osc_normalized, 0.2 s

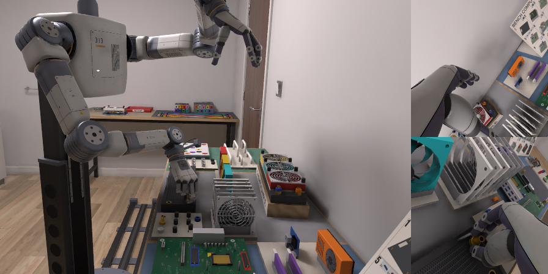R 460 -2 846, 1 1 -100, 82 -57 0, 11, tips 13 33 124, 24 59 126, 6 58 125, -10 40 59, -21 40 54. L 622 -61 1314, 0 0 -100, -100 0 0, 96, tips 15 12 123, 21 -106 124, 4 -106 125, -13 -107 122, -28 -104 102. Base. Camera 888 -906 1299, -37 90 -22, 92 39 3

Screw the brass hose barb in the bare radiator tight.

[0.000, 0.000, 0.000, -0.001, 0.012, -0.558, 1.00, 0.000, 0.000, 0.000, 0.000, 0.000, 0.000, 0.000, 0.000, 0.000, 0.000, 0.000, 0.000, -0.002, 0.005, -0.006, 0.000, 0.000, 0.000, 0.000, 0.000, 0.000, -1.00, 0.000, 0.000, 0.000, 0.000, 0.000, 0.000, 0.000, 0.000, 0.000, 0.000, 0.000, 0.000, 0.000, 0.000, 0.000, 0.000, 0.000, 0.000]
